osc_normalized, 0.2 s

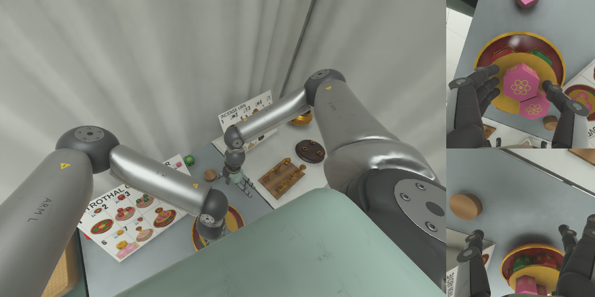R 388 -203 114, 1 0 -100, -78 -62 -1, 126, tips 0 -75 145, 23 103 129, 0 74 147, -23 103 129. L 215 -40 125, 0 0 -100, 74 67 0, 74, tips 0 47 145, 23 -43 147, 0 -45 147, -23 -44 147. Base. Camera 123 -34 790, 56 -26 -79, -42 -91 0

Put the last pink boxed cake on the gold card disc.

[0.000, 0.000, 0.000, 0.000, 0.000, 0.000, -1.00, 0.000, 0.000, 0.000, 0.000, 0.000, 0.000, 0.000, 0.000, 0.000, 0.000, 0.000, 0.000, 0.001, 0.000, 0.117, 0.000, 0.000, 0.000, -0.34, 0.000, 0.006, 0.000, 0.000, -0.008, -0.002, 0.000, 0.000, 0.000, 0.000, -0.008, 0.000, 0.000, 0.000, 0.000]
